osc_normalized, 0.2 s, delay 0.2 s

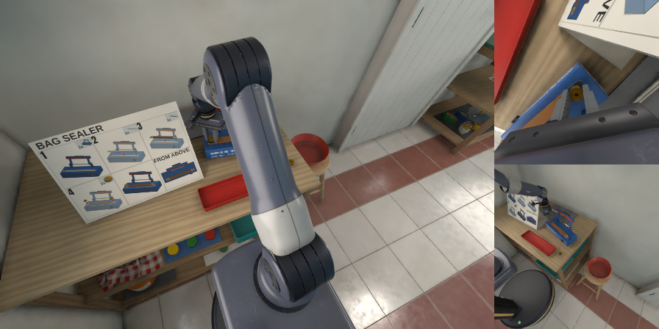R 595 41 98, 0 0 -100, 60 80 0, 25. Base. Head -22 54. Camera 9 127 724, 54 -22 -81, -37 -93 0

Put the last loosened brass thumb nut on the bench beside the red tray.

[0.000, 0.000, 0.000, -0.012, 0.010, 0.604, 1.00, 0.000, 0.000, 0.000, 0.000, 0.000]
